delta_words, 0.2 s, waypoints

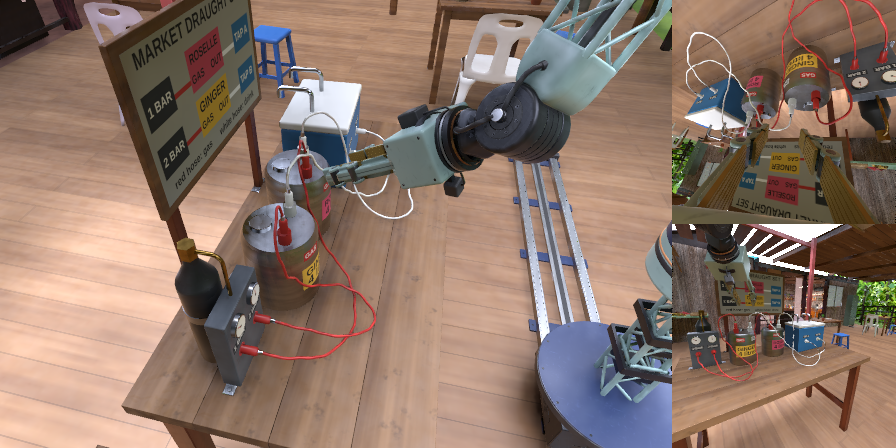R 28 459 653, -60 58 55, -68 0 -73, 60. Camera 851, 1 68 73, 100 -1 0

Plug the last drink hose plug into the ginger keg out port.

done
